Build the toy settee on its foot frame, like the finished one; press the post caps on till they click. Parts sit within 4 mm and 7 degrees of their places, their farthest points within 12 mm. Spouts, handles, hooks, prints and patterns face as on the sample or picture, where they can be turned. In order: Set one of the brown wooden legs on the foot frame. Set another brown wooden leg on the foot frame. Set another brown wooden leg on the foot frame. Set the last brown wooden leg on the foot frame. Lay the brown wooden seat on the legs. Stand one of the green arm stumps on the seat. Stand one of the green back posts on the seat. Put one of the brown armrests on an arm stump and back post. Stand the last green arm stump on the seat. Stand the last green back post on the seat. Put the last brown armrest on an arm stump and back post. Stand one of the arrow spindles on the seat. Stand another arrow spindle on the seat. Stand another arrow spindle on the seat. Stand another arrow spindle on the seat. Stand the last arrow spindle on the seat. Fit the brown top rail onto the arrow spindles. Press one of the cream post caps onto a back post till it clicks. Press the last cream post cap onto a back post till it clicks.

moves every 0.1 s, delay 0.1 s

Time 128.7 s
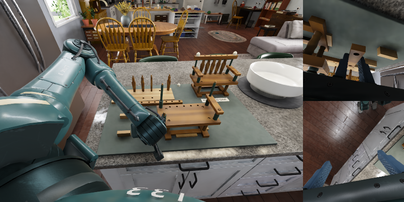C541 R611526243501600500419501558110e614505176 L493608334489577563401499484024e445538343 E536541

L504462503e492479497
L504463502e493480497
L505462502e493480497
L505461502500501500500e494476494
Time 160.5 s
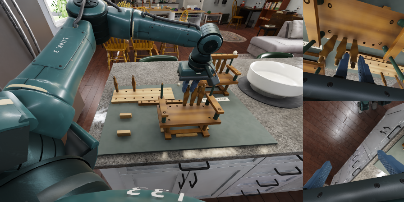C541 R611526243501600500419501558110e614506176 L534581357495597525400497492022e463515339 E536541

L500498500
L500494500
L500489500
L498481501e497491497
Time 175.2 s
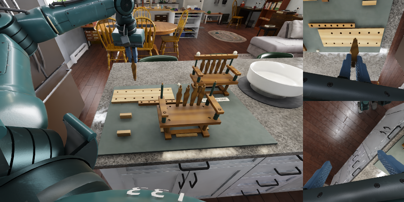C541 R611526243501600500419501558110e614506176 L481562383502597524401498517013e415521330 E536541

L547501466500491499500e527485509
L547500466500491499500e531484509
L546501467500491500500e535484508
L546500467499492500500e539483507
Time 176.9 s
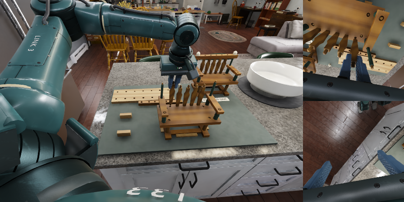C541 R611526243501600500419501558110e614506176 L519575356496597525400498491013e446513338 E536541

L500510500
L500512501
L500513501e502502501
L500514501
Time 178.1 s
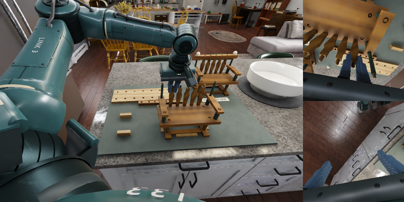C541 R611526243501600500419501558110e614506176 L519580356496596526400498491013e447515339 E536541

hold
L500503499500500501500
L500501499500500501510
L500501499500500501509
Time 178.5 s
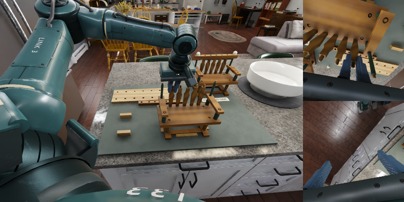C541 R611526243501600500419501558110e614506176 L519580356496596527400498491013e447515339 E536541

L500501500499500500500
L500500500
L500499500
L500495500
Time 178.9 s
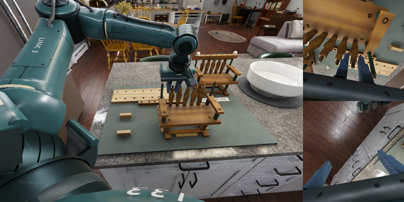C541 R611526243501600500419501558110e614506176 L519580356496596526400498491022e447515339 E536541

L500488500
L500480500500501500500
L501475501500503500500
L503480505500508500500
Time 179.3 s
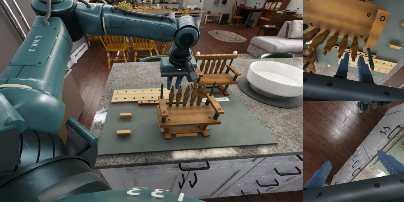C541 R611526243501600500419501558110e614506176 L519576356496596526400498492022e446513339 E536541

L505488509500512501500
L507495512499516501500e501499500
L508499513499519501500e502502501
L508500514499520501500e502503501
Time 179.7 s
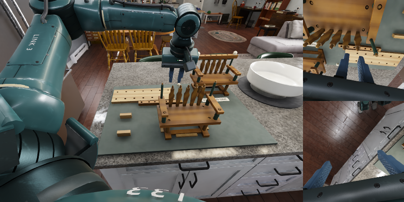C541 R611526243501600500419501558110e614506176 L521570360500597525401497511022e446512338 E536541

L508501514499520501517
L509500514499520501500
L509500513499520501500
L509500513499520500500
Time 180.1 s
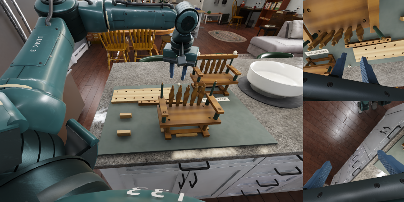C541 R611526243501600500419501558110e614506176 L525570366506597522408496539038e447514339 E536541

L508501513499520500500
L508500514500520501500
L508500513500520501500
L508500513499521501500e509503502
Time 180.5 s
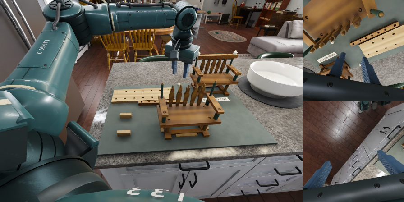C541 R611526243501600500419501558110e614506176 L528570370510598518421497561039e449516340 E536541

L508503513499521501500e510503502
L508512513499520501500
L508524513499520501500
L508538513499519501500
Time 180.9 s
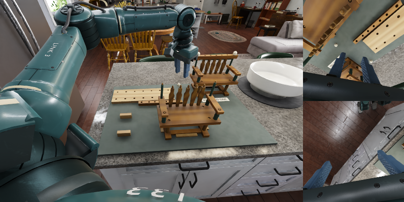C541 R611526243501600500419501558110e614506176 L531573376513598512442498581039e453519341 E536541

L507548513500519500500
L507554512500520500500e512525504
L507555512499520501500
L507553512499519501500
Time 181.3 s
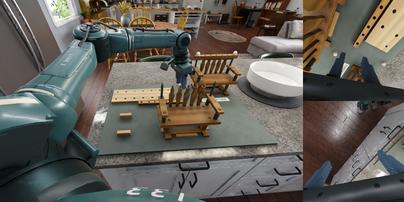C541 R611526243501600500419501558110e614506176 L534594381515599506471499596039e459529343 E536541

L507549511499517500500
L505538509500513500500
L503524506501509500500
L501511503
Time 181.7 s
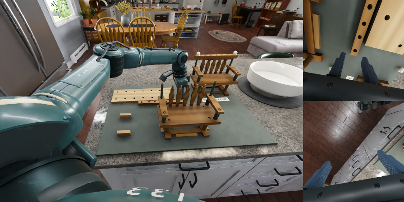C541 R611526243501600500419501558110e614506176 L536611385515599500491501600039e467541343 E536541

hold
L500500500500500500500
L500499500
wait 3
L500504500
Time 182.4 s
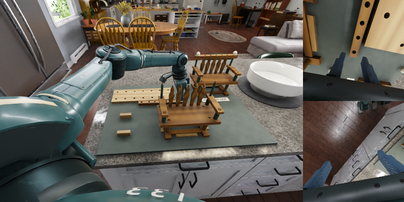C541 R611526243501600500419501558110e614506176 L537614386515599500495501600039e468542343 E536541

L500510500
L500518500
L500522500
L501520500
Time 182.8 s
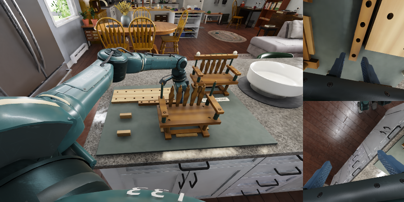C541 R611526243501600500419501558110e614506176 L537619385515599500495501600039e469545343 E536541

L501514500e505505499
Le504500500
hold
hold
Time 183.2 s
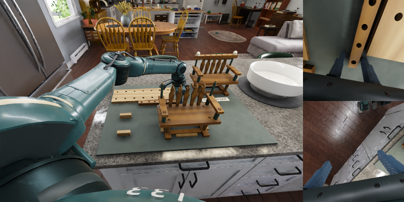C541 R611526243501600500419501558110e614506176 L537624385515599500495501600039e470547342 E536541

L499500500500500500462
hold
hold
hold
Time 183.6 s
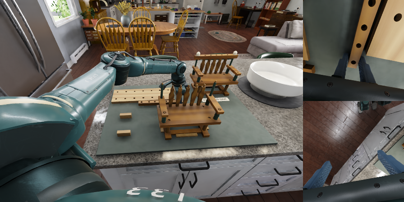C541 R611526243501600500419501558110e614506176 L537624385515599500495501600022e470547342 E536541

hold
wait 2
L500500498
L501500495
L501500492
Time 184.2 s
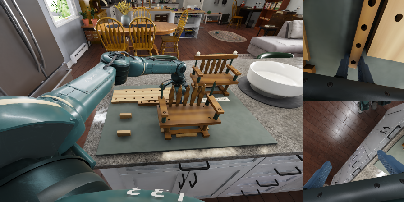C541 R611526243501600500419501558110e614506176 L537624385515599500495501600021e470547342 E536541

L501500489
L500500490
L500500493
hold
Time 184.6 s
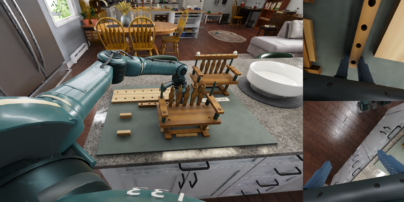C541 R611526243501600500419501558110e614506176 L537624381516599500495500600021e468546343 E536541

hold
L500500499
hold
hold
L500500500500500500517
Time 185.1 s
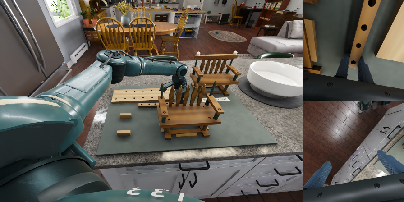C541 R611526243501600500419501558110e614506176 L537624380516599500495501600021e467546343 E536541

hold
hold
hold
L500499500
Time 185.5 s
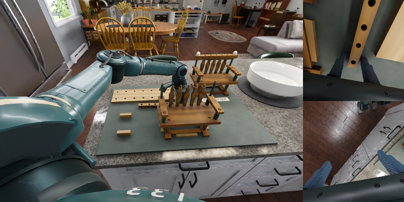C541 R611526243501600500419501558110e614506176 L537624380516599500495501600038e467546343 E536541

L500492500
L498485500
L487479499
L474477499
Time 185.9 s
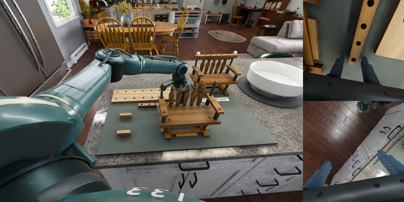C541 R611526243501600500419501558110e614506176 L537621380516599500495501600038e466544343 E536541

L458483498
L449492498e450490498
L451498498e454492496
L460499498
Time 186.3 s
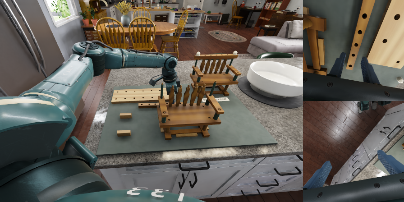C541 R611526243501600500419501558110e614506176 L522614380516599501495500600038e450540344 E536541

L477500498
hold
hold
hold
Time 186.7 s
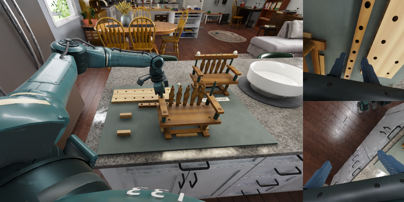C541 R611526243501600500419501558110e614505176 L511613379516599500495501600038e439538342 E536541

L500505500
L500511500
L500518500
L501522501
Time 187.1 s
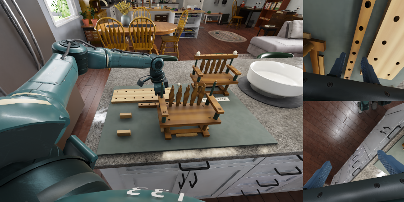C541 R611526243501600500419501558110e614505176 L511614379516599500495501600038e440539342 E536541

L501519500
L500513500
L500507500500500501500
hold
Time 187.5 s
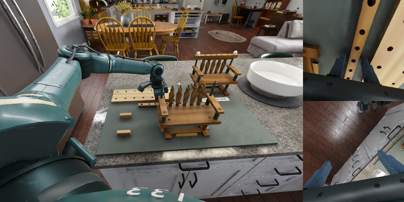C541 R611526243501600500419501558110e614505176 L511623379516599500495501600038e441542343 E536541

hold
L499500500500500500463
hold
hold
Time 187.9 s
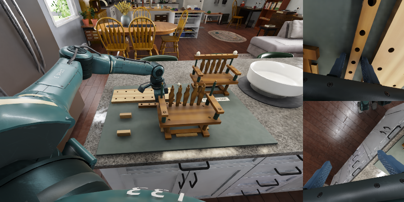C541 R611526243501600500419501558110e614505176 L511623379515599500495501600034e442543343 E536541

hold
hold
hold
L500498500
L500492500
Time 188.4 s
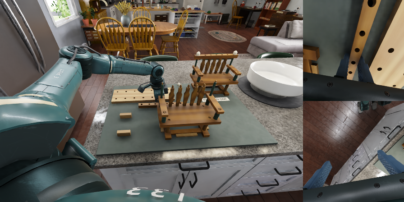C541 R611526243501600500419501558110e614505176 L511623379515599500495501600021e442543343 E536541

L501485500
L501477499
L502469497e496485499
L504460495e497480499
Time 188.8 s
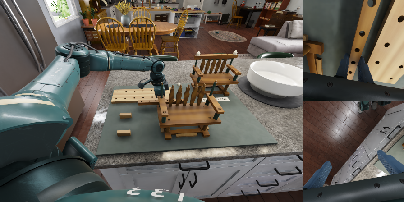C541 R611526243501600500419501558110e614505176 L511616379515599500495501600021e441541343 E536541

L507453493
L508448492
L508446492
L508445493e501478497
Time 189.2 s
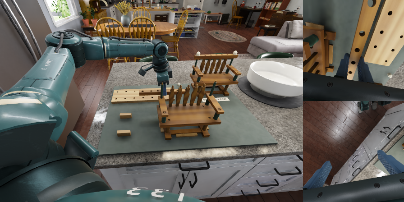C541 R611526243501600500419501558110e614506176 L514597376515599500495501600021e439533342 E536541

L508446492e504477497
L508446492500499500500e506478497
L509449491e508480497
L514457487e510482497
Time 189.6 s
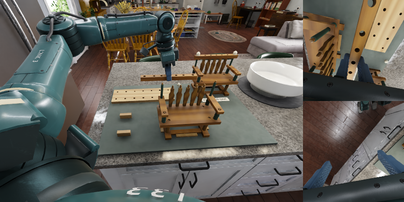C541 R611526243501600500419501558110e614506176 L517574373515599500494500600021e441524341 E536541

L521470480e514485498
L530487471500499500500e519491500
L534500466e522495501
L530508470e519497501
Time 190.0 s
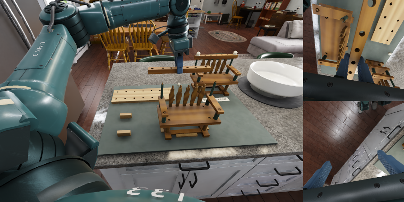C541 R611526243501600500419501558110e614506176 L525564366515599501493500600021e447518340 E536541

L522508479e514498500
L512506489
L504502496
hold
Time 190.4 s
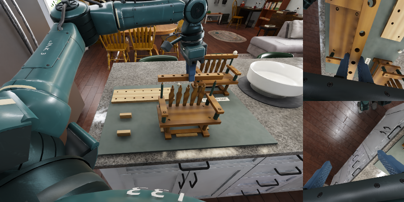C541 R611526243501600500419501558110e614506176 L535566357515599501493500600021e453517340 E536541

hold
L500502500500499500500
L500506501
L500509501
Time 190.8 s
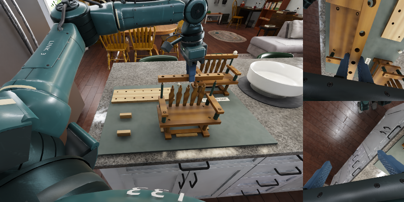C541 R611526243501600500419501558110e614506176 L535567356515599501492500600021e453517340 E536541

L500510501
L500509500
L500506500
L500504500
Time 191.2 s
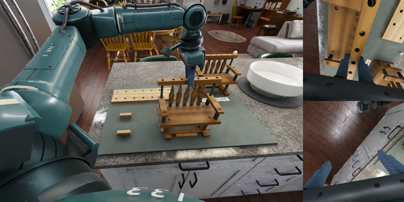C541 R611526243501600500419501558110e614506176 L535571357515599501492500600021e453519341 E536541

L500503500
L500502500
hold
hold
